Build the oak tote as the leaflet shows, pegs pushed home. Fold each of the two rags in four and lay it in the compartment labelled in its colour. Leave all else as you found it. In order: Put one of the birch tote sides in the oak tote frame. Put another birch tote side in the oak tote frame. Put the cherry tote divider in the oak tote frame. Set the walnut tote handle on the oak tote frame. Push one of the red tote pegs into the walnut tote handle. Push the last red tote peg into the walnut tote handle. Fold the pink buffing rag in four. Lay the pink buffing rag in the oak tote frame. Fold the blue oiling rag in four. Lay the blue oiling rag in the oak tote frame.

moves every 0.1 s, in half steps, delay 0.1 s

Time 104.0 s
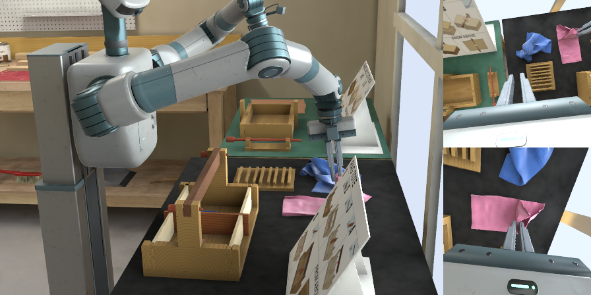C518 R576662663513599498599487490008e521559602 L541606759530595495488499401018e483578829

hold
hold
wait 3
R506504499501500502500
R517510497500500504500
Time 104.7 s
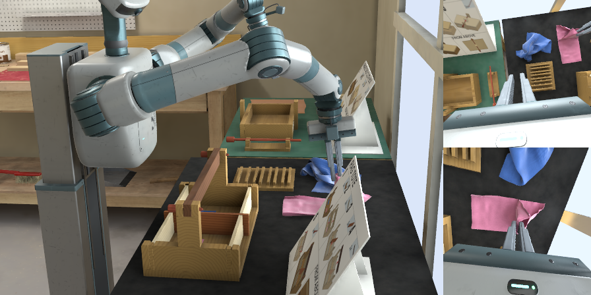C518 R577662663513599498599487490008e521559602 L541606759530595495488499401018e483578829

R535524494501500511500
R552536491503500517500
R561548490502500520500
R564554491502500520500
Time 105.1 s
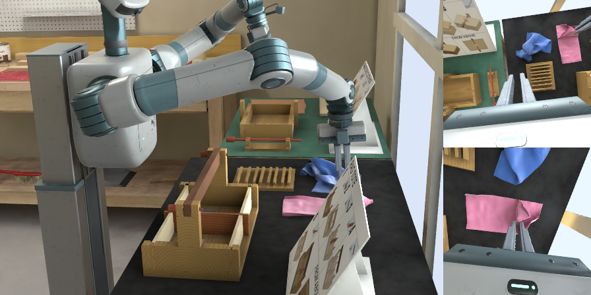C518 R584667662504600499599496490008e525570606 L541606759530595495488499401018e483578829

R558554492502500515500
R549554493502500512500
R540550493500500509500
R533546493500500504510
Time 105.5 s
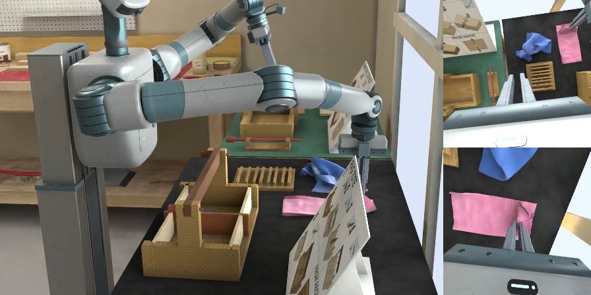C518 R593676661495600501599505490008e527586616 L541606759530595495488499401018e483578829

R525534495499500503504
R519520496
R519502496500500496504
R522486494500500491500
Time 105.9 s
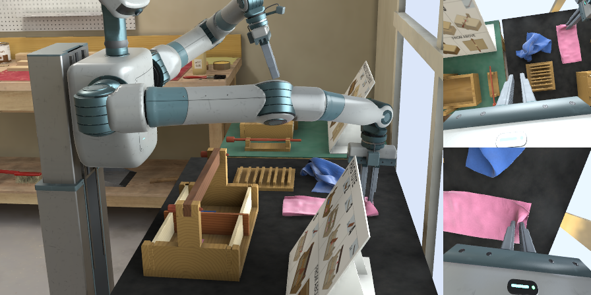C518 R598681661493600500599507490020e527594623 L541606759530595495488499401018e483578829

R528470496499500487500
R529458495498500485521
R519450496
R502448496499500498500
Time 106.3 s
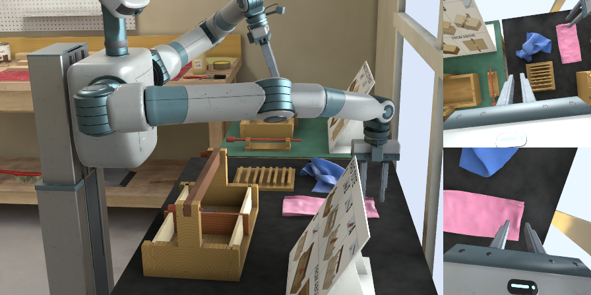C518 R603675660500600500599500490041e527590622 L541606759530595495488499401018e483578829

R487456498500500504500
R481466499502500508500
R484478500501500506500
hold
